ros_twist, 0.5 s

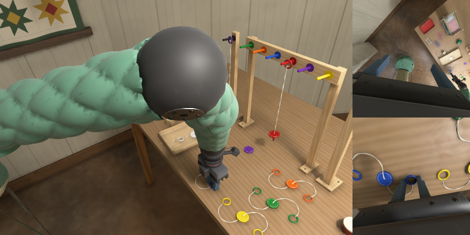R 432 -722 14, 0 1 -100, -62 -78 0, 29. L 806 -3 605, 0 0 -100, 0 -100 0, 110. Camera -134 -871 781, 72 33 -61, 34 -93 -10

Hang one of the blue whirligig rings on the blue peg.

right_twist: {linear: {x: 0.010, y: 0.006, z: 0.086}, angular: {x: -0.07, y: -0.09, z: 0.00}}
right_gripper: {position: 0.019}
left_twist: {linear: {x: 0.000, y: -0.001, z: 0.000}, angular: {x: 0.00, y: 0.00, z: 0.00}}
left_gripper: {position: 0.110}
